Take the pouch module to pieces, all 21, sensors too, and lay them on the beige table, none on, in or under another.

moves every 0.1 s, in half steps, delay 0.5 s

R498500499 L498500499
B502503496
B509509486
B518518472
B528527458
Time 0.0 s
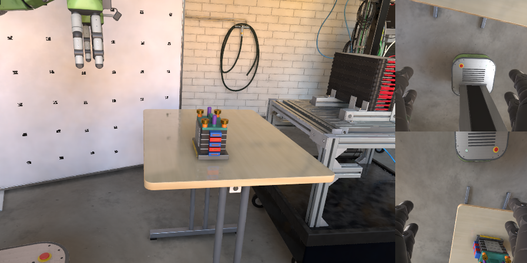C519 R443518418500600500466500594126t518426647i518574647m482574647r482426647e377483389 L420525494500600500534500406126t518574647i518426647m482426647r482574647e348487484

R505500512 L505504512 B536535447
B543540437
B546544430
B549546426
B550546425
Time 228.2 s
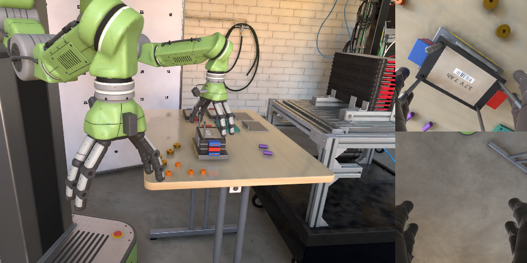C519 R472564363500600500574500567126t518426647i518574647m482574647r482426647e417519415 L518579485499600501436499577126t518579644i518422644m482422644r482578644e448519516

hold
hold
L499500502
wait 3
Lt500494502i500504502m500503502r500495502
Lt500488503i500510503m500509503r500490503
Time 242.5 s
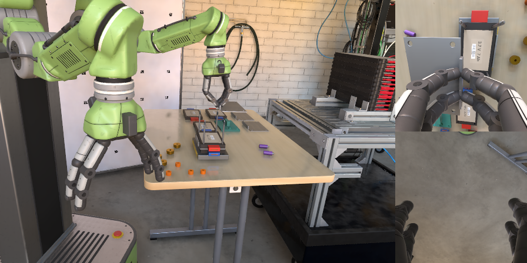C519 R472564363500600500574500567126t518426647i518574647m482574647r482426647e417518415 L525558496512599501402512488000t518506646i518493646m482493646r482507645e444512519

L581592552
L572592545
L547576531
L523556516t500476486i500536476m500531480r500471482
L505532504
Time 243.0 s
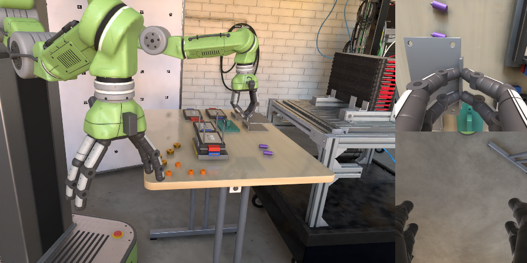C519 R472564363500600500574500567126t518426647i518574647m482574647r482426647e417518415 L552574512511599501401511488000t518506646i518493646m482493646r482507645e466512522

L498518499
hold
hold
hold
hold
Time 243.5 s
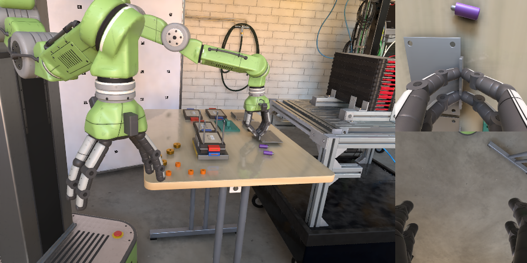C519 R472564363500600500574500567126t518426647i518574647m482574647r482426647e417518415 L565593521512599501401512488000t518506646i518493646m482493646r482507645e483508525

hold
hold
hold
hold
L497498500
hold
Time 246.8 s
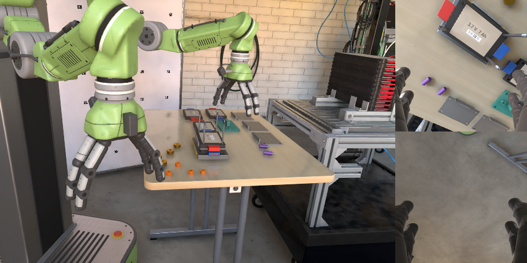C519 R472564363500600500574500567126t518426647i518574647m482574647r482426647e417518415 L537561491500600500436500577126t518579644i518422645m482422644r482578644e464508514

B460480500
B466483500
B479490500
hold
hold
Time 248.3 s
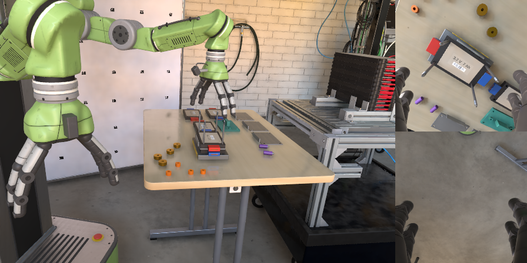C519 R452564357500600500574500567126t518426647i518574647m482574647r482426647e398518409 L517560485500600500436500577126t518578644i518422644m482422644r482578644e445508509

L497604500
L500612500
L500592503
L500560503
L499526502
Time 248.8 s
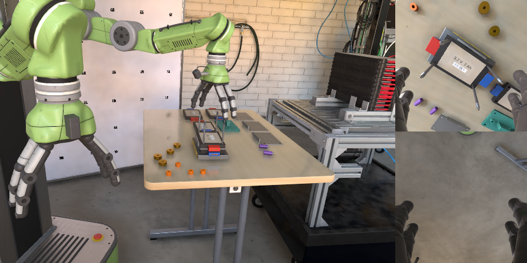C519 R452564357500600500574500568126t518426647i518574647m482574647r482426647e398518409 L518565485499600500436499577126t518579644i518422644m482422644r482578644e445509509

hold
hold
hold
Lt500497502i500503502m500503502r500498502
Lt500491502i500509502m500508502r500492503
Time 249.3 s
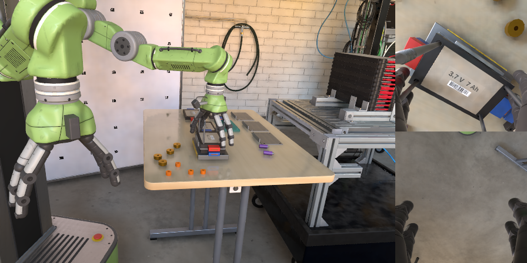C519 R453564357500600500574500568126t518426647i518574647m482574647r482426647e398518409 L518587485499600500436499577126t518579644i518422644m482422644r482579644e445517508

Lt500488502i500512502m500512502r500488502
Lt500498501i500505502m500504502r500494502
Lt500496502i500513505m500511504r500486505
Lt500489504i500527507m500522505r500473507
Lt500481504i500535506m500531505r500465507
Lm500524503r500465507
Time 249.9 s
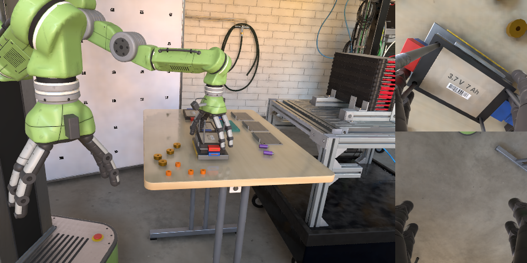C519 R452564357500600500574500567126t518426647i518574647m482574647r482426647e398518409 L518587485500600500436500577126t518575646i518425646m482424645r482577645e445517508

Li500536506m500516502r500465507
Lr500464506
Li500535506
Li500534506r500466506
hold
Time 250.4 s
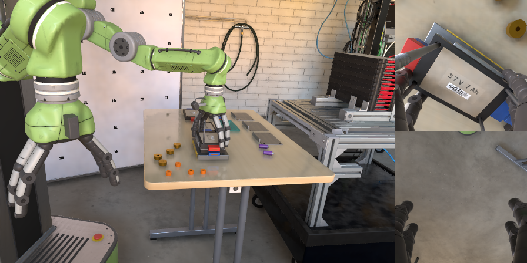C519 R452564357500600500574500567126t518426647i518574647m482574647r482426647e398518409 L518587485500600500436500577120t518564649i518428647m482445651r482573646e445517509

hold
Lt500506499i500521505r500479505
Lt500507498
Lt500509497i500520505m500514501
Lt500508497m500512501r500477506
L497500503500502500500t500504499i500518505m500510501r500476507
Li500512503r500485505
Lt500501500r500484505
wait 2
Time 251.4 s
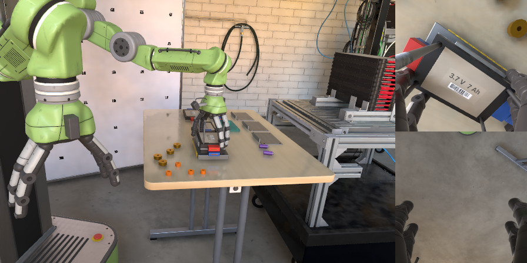C519 R452564357500600500574500567126t518426647i518574647m482574647r482426647e398518409 L518587485500600500436500577126t519572647i518430648m482448652r482575645e445517509

L497494503
L497486503
L497466503
L497442503
L499420502
L499406502
L499400502
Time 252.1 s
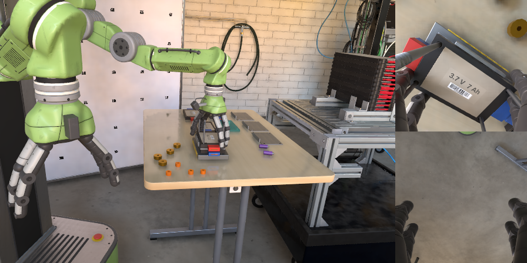C519 R452564357500600500574500567126t518426647i518574647m482574647r482426647e398518409 L518587485500600500436500577126t519576646i518429647m482448652r482575645e444518509

L497408503
L497440503
L499474502
L499494502
hold
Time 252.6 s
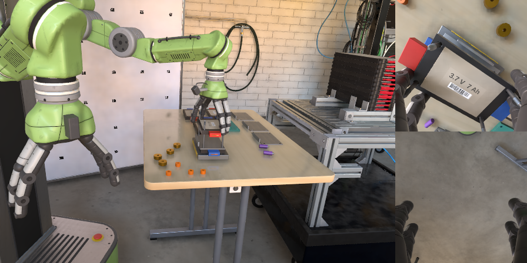C519 R452564357500600500574500567126t518426647i518574647m482574647r482426647e398518409 L518572485501600500436501577126t519576646i518429647m482448652r482575645e444513509

L499496507
L499496536
L499494572
L494494607e488516545
L487496627e483518551
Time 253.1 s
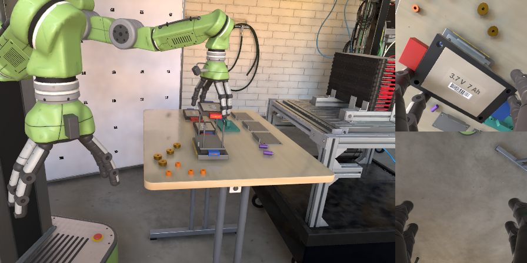C519 R452564357500600500574500567126t518426647i518574647m482574647r482426647e398518409 L518560485500600500436500577126t519576646i518430647m482449652r482576645e445507509

L481498635500498500500e478518552
L472498633e475512549
L463504628502498501500e468516544
L456508627e465518541
L449524619502498501500
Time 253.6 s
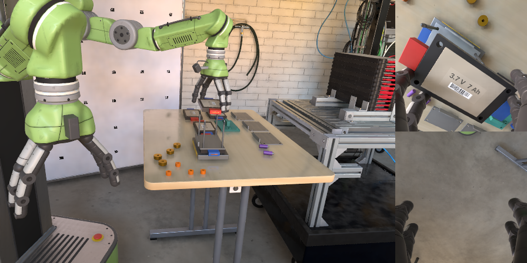C519 R452564357500600500574500568126t518426647i518574647m482574647r482426647e398518409 L518559498500600500437500577126t519576646i518430647m482449652r482576645e443509514

L443536614
L439550610502498501500
L435554605
L432556600
L428556596503498500500
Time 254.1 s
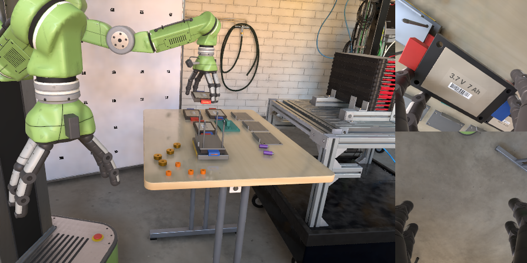C519 R452564357500600500574500567126t518426647i518574647m482574647r482426647e398518409 L510560531500600499436501577126t519576646i518430647m482449652r482576645e435514526

L424554593
L421554591
L424560585500498500500
L431562573
L453556547
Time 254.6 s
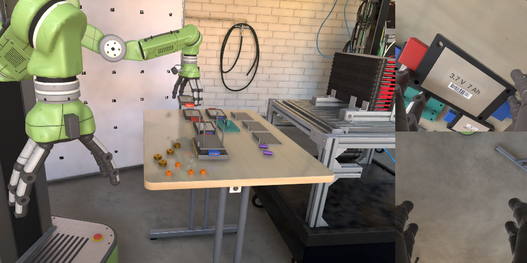C519 R452564357500600500574500567126t518426647i518574647m482574647r482426647e398518409 L494573559500600499435501576126t519576646i518430647m482449652r482576645e423522533

L476542522
L494528508
L499516502
Lt500503499
Lm500506501
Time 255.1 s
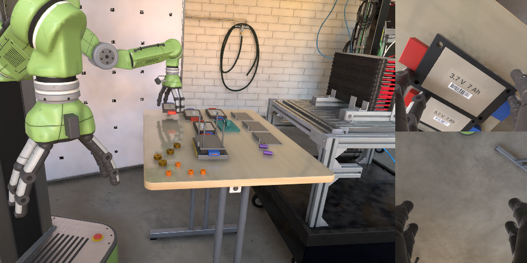C519 R452564357500600500574500567126t518426647i518574647m482574647r482426647e398518409 L475588581500600498434501575126t519576646i518430647m482449652r482576645e414529536

Lt500503499r500489504
Lt500503499
L497506497i500509502m500504500r500492503
Lt500499500i500503501m500501500r500497501
L498506499502498504500i500499500m500499500r500499500
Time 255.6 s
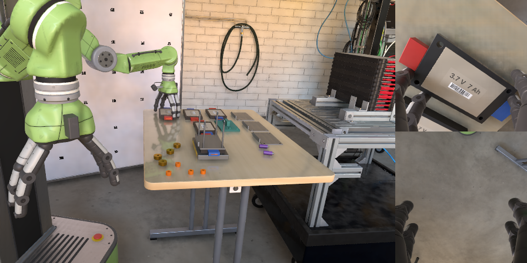C519 R452564357500600500574500568126t518426647i518574647m482574647r482426647e398518409 L473594584501600499434501575126t519576646i518430648m482449652r482576645e413531536

Lt500499500i500498500m500498501r500500499
L500502497t500502499i500498500m500498501r500501499
L500484497t500504499i500498500m500497501r500502499
L500464497t500505497i500493496m500488497r500506496
L498466499t500502498i500493496m500481494r500506497
L497484500t500499499m500480492r500503498
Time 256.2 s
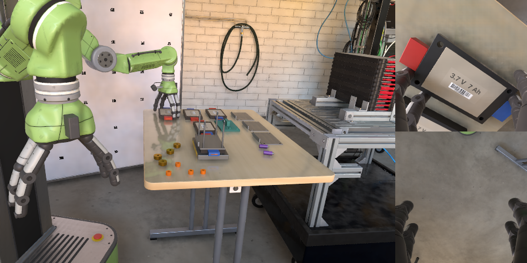C519 R452564357500600500574500568126t518426647i518574647m482574647r482426647e398518409 L473595584501600499433501575126t519579645i518429647m482448652r482578644e412531536

L497498500500500500500i500496498m500484493r500499501
Lt500498501m500490495r500497502
Lm500494498
Lm500496499
Lm500498499
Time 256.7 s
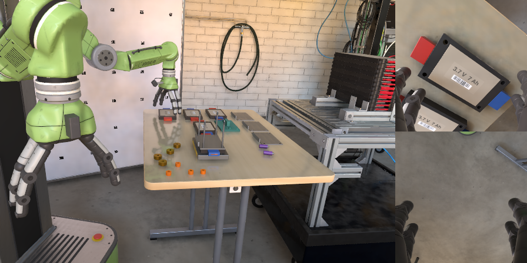C519 R452564357500600500574500567126t518426647i518574647m482574647r482426647e398518409 L473590584500600500433500574126t519583642i518422644m482434649r482583641e412530536

L506484490500498500500t500492504i500505503m500505503r500496503
L522460474498492499500t500487504i500511504m500511503r500490504
L544446448498486499500i500512503m500512503r500488504e515484494
L563448422498478499500t500493501i500511502m500511501r500488502e523482491
L575454404497472497500t500498500i500511500m500511500r500489501e529482488
Re500500500 L576458394495468496500i500512500m500512500r500488500e531476484
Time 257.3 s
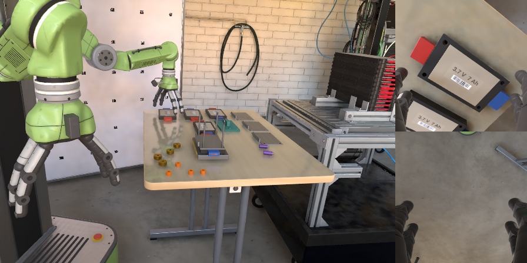C519 R452564357500600500574500567126t518426647i518574647m482574647r482426647e398518409 L473590584500600500433500574126t519581643i518420643m482420643r482581643e413530536

L570460389495466496500t500496500i500511500m500512500r500489500
L564458386497464495500t500491500i500511500m500512500r500489500
L556458383497460495500t500490500i500512500m500512500r500489500
L551456381495460493500t500490500i500511500m500512500r500489500
L545456378495460493500t500491500i500512500m500512500r500489500
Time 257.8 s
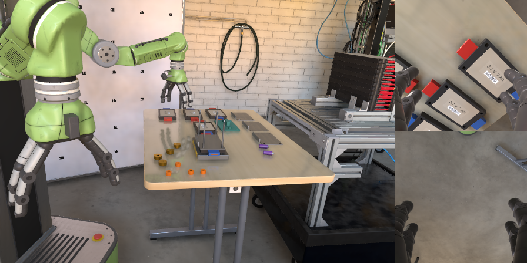C519 R452564357500600500574500567126t518426647i518574647m482574647r482426647e398517409 L485578569501600499423501564116t519567647i518435647m482436647r482566647e417526534

L536458376497460495500t500491500i500512500m500512500r500489500
L526464373497462495500t500491500i500512500m500512500r500489500
L517474368497464495500t500491500i500512500m500512500r500488500
L508484366498466496500t500490500i500512500m500512500r500488500
L499494364498470496500t500490500i500512500m500512500r500488500
